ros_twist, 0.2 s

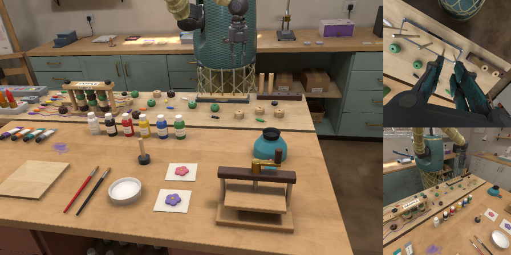R 566 19 1045, 1 0 -100, -3 100 0, 24. Base. Camera 1854 -112 1467, -86 -7 -51, -4 100 -7

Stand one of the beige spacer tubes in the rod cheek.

twist: {linear: {x: -0.005, y: 0.051, z: 0.009}, angular: {x: 0.00, y: 0.00, z: 0.70}}
gripper: {position: 0.038}
cmd_vel: {linear: {x: 0.000, y: 0.000}, angular: {z: 0.00}}
